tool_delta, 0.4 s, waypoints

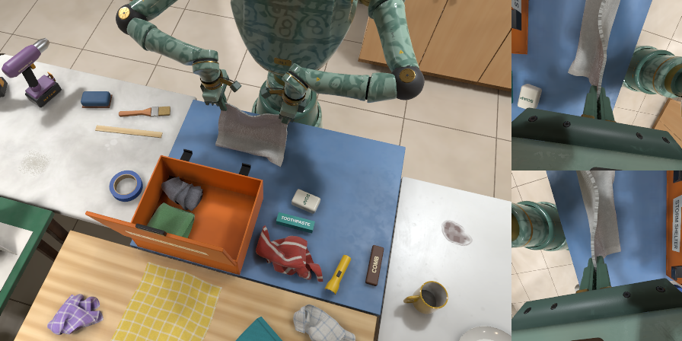R -129 1204 896, 18 98 -2, -25 3 -97, 3. L 73 1202 841, -13 99 5, 25 -2 97, 3. Base. Camera 1368, -2 88 48, 100 2 0

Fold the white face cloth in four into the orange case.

R507525465498499500497 L505474465502500500497
